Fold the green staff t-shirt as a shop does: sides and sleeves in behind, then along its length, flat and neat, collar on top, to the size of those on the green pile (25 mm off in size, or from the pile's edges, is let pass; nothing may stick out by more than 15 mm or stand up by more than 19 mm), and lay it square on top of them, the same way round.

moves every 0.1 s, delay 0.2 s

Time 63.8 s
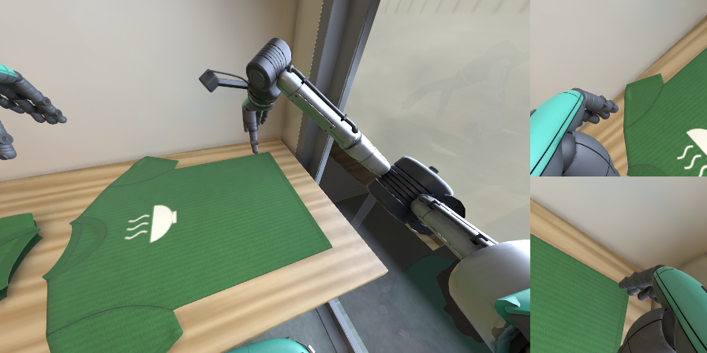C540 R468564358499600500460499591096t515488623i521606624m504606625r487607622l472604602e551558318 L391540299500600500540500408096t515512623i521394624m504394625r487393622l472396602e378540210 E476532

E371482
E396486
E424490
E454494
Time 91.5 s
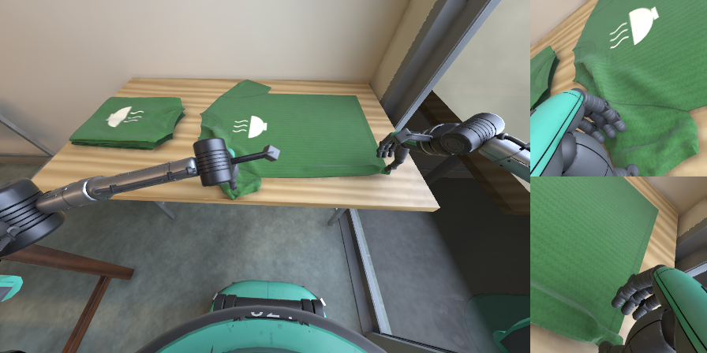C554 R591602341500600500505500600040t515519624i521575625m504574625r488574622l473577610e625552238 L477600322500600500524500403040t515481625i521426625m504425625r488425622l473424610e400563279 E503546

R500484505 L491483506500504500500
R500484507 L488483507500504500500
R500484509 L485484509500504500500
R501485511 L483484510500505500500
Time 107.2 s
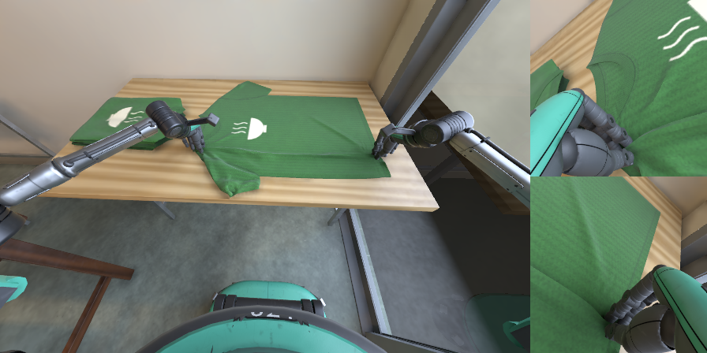C554 R594611354500600501505499600000t515539625i522552626m503554626r487547622l473549609e618563248 L444611363500600500513500401000t514463626i521448626m504448626r487453621l472451609e391560273 E503546

hold
L500503500
hold
hold
hold
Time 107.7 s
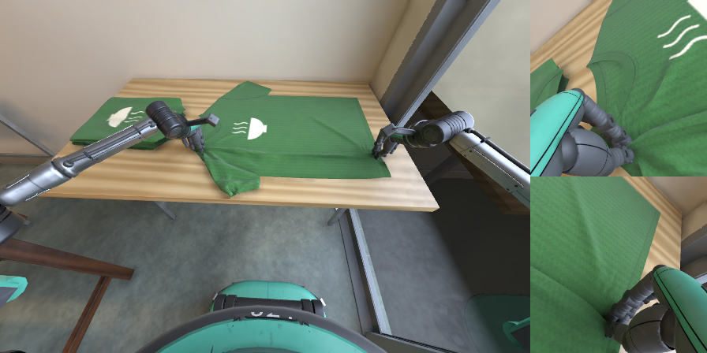C554 R594611354500600501505499600000t515539625i522553626m506554626r487546622l473549609e618563248 L444611362500600500513500401000t516462626i522448626m509448626r487453621l472451609e391559272 E503546

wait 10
R500502500 L500500500500501500500
R500499500 L500497501
R500495501 L500494501500502500500
R501492501 L500491502500502500500
R501489502 L499490502500502500500
R501488502 L499489502500502500500
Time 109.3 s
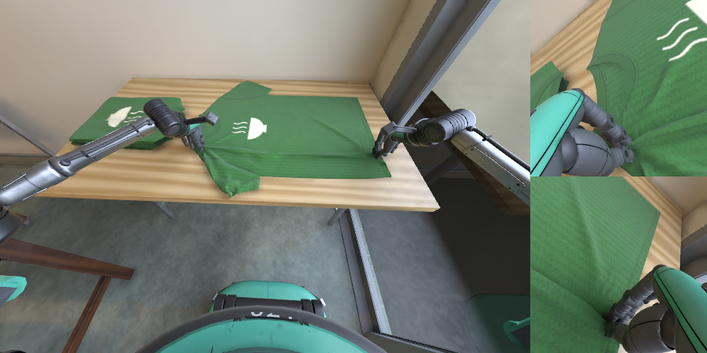C554 R594609354500600500505500600000t516540625i522553626m506554626r487546622l473549609e618563248 L444609362500600500511500401000t516462626i522448626m509448626r487453621l472451609e391559272 E503546

R500488503 L499488502500502500500
R500488503 L500487503500502500500
R500487504 L500487505500503500500
R501486506 L500486506500503500500
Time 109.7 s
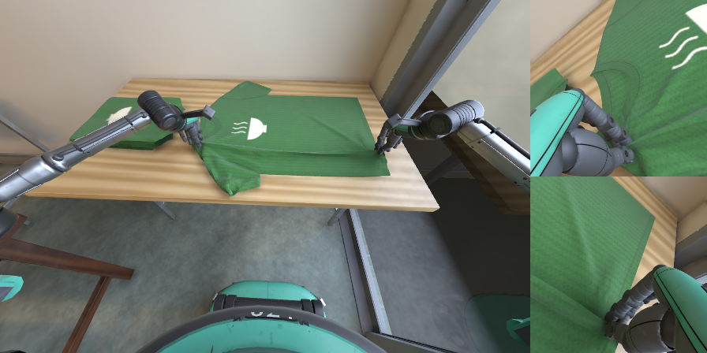C554 R594604355500600500505500600000t516540625i522553626m506554626r487546622l473549609e618562250 L444605363500600500508500400000t516462626i522448626m509448626r487453621l472451609e390557273 E503546

R501486507 L500485507500503500500
R501485508501500500500 L500485508501503500500
R501484510 L500485510501503500500
R501483511502500499500 L500484511501503500500
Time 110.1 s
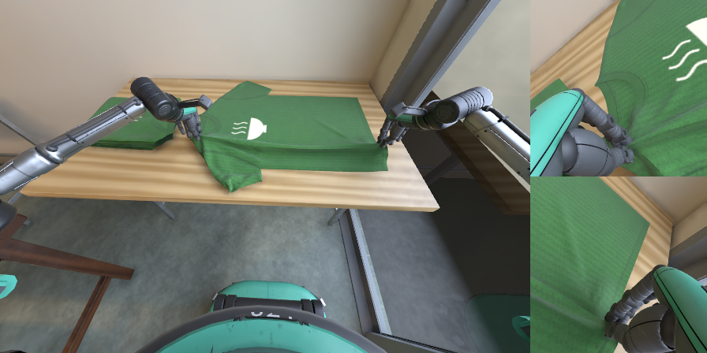C554 R594599358500600500505500600000t516540625i522553626m506554626r487546622l473549609e617561252 L444599366500600501504501400000t516462626i522448626m509448626r487453621l472451609e391556274 E503546

R501483512 L500483512502503500500
R501483513502500500500 L500483513502503500500
R501482514502500500500 L500482514502502500500
R501482514502500500500 L500482514502502500500
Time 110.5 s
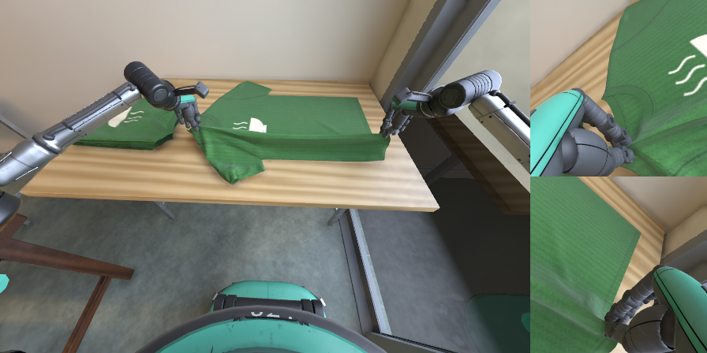C554 R595591363500600503505497600000t515540625i522553626m506554626r487546622l473549609e615561257 L444592371500600503499503400000t516462626i522448626m509448626r487453621l472451609e393554277 E503546

R501482514502500500500 L500481513502502500500
R501482514502500500500 L500481513502502500500e504492508
R501481513502500500500 L500480513502502500500
R500480512502500499500 L500480512502501500500
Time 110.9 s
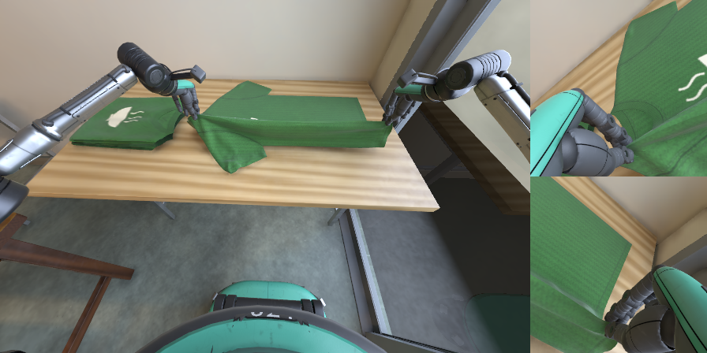C554 R595584369500600505505495600000t515540625i522553626m506554626r487546622l473549609e613559262 L444585377500600505497505400000t516462626i522448626m509448626r487453621l472451609e395552280 E503546

R500480511502500499500 L501480510
R501480510502500500500 L500480510502500500500
R501480509502500500500 L500480510
R501480509502500500500e497490509 L500480509502500500500
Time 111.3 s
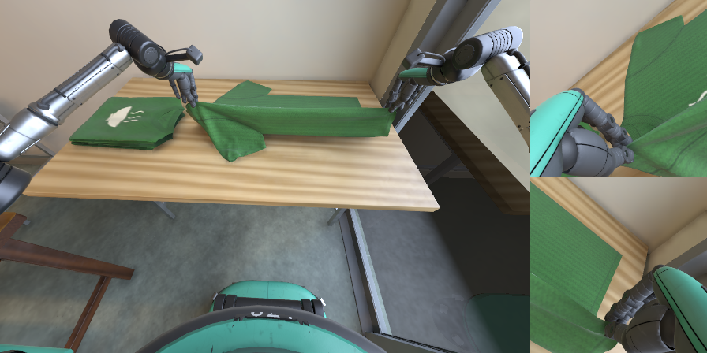C554 R595576374500600508505492600000t515540625i522553626m506554626r487546622l473549609e610557267 L444577382500600508496508400000t516462626i522448626m509448626r487453621l472451609e397549284 E503546

R500481509 L500480509502500499500
R500480509502500500500 L501480509502500500500
R500481509 L500481508502500500500
R501481509502500500500 L501481508502500500500
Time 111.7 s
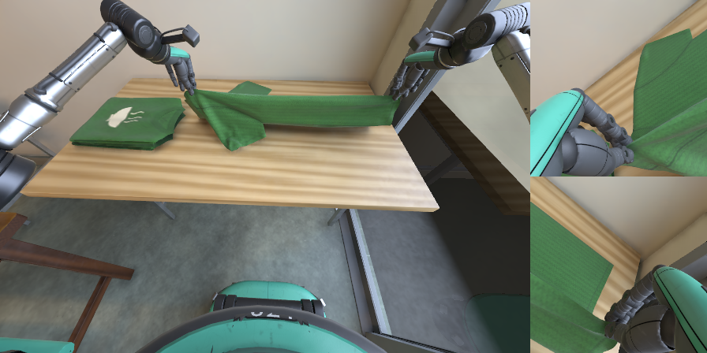C554 R595568378500599510505490599000t515540625i522553626m506554626r487546622l473549609e609554271 L444569386500599510496510401000t516462626i522448626m509448626r487453621l472451609e400547287 E503546

R500481508502500500500 L500481508
R501481507 L500481508502500500500
R501481507502500500500 L500481507
R500482507 L501482506502500500500
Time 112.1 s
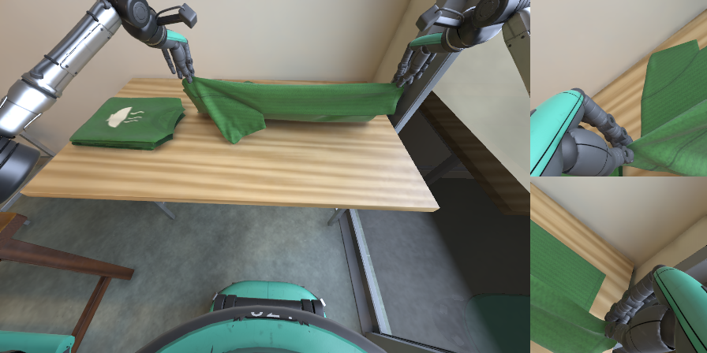C554 R596561381500599512505488599000t515540625i522553626m506554626r487546622l473549609e606551275 L444561390500599512496512401000t516462626i522448626m509448626r487453621l472451609e402544289 E503546

R500483506502500499500 L500482506
R500483506 L500483506502500500500
R500484506501500500500 L500484505
R500484505501500500500 L500485505
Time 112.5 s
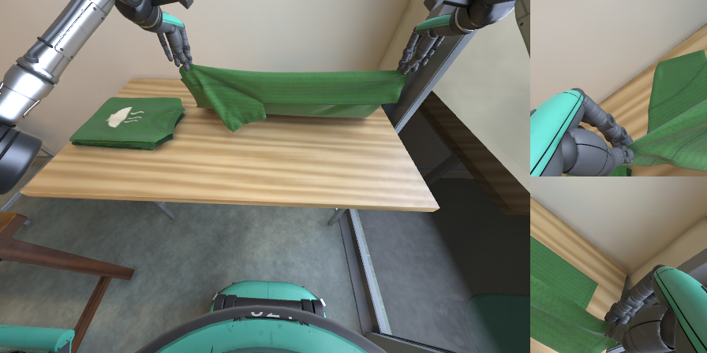C554 R596554384501599514504486599000t515540625i522553626m506554626r487546622l473549609e604547278 L445554392501599514496514401000t516462626i522448626m509448626r487453621l472451609e405541292 E503546

R501485504502500500500 L500486504501500500500
R500486504 L501486504
R500487504 L500487503502500500500
R500488503501500500500 L500488503
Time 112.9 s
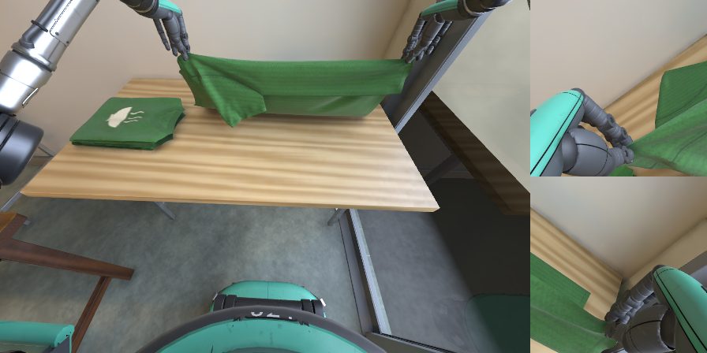C554 R596548387501599516504484599000t515540625i522553626m506554626r487546622l473549609e602544281 L445549395501599516496516401000t516462626i522448626m509448626r487453621l472451609e407539293 E503546

R501490502 L499489503
R500491502501500500500 L500490503
R500494501 L501494501
L500497500501500500500
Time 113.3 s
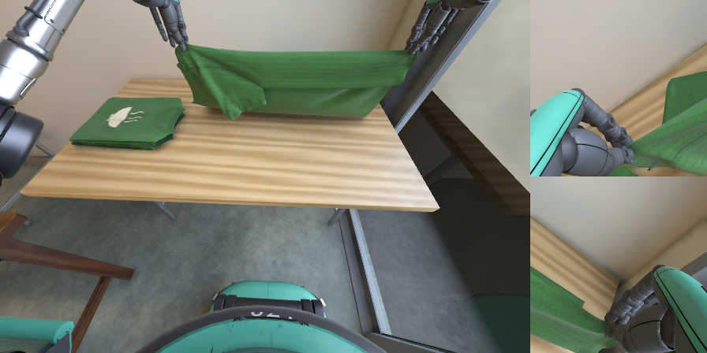C554 R596544388501599517504483598000t515540625i522553626m506554626r487546622l473549609e601542282 L445544396500599517496517402000t516462626i522448626m509448626r487453621l472451609e409537295 E503546

hold
hold
hold
hold
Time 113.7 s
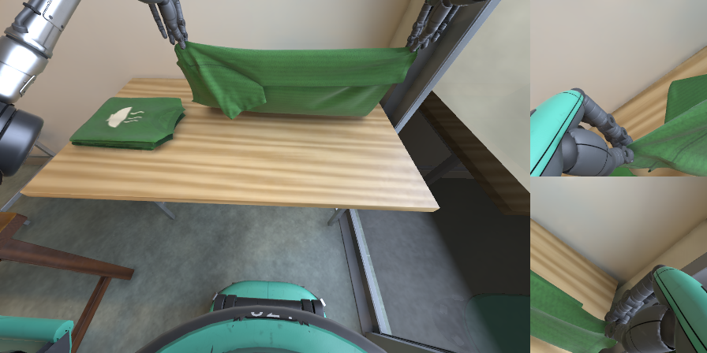C554 R596543388501598517504483598000t515540625i522553626m506554626r487546622l473549609e601542283 L445544396500598518496518402000t516462626i522448626m509448626r487453621l472451609e409537295 E503546

hold
R500499500
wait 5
R500502497 L500502497
R500505495 L499505495
R501508493501500500500 L499507493e490503493
R500508492 L500508492501500500500
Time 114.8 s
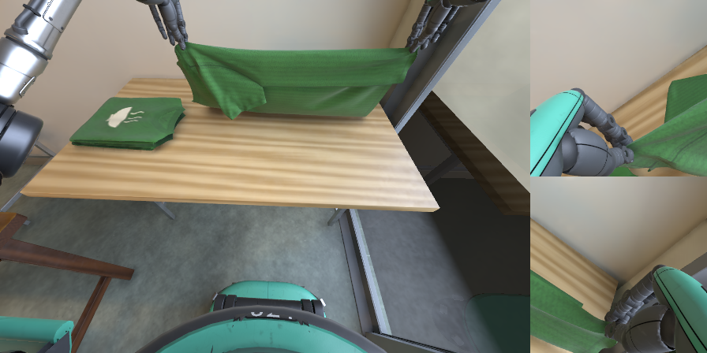C554 R596544387501599517504483598000t515540625i522553626m506554626r487546622l473549609e602543282 L445545395500598518496518402000t516462626i522448626m509448626r487453621l472451609e408537294 E503546

R501509491501500500500 L499509490
R500509490501500500500 L499510490501500500500
R500511489501500500500 L499510489
R500512489501500500500 L499512489501500500500
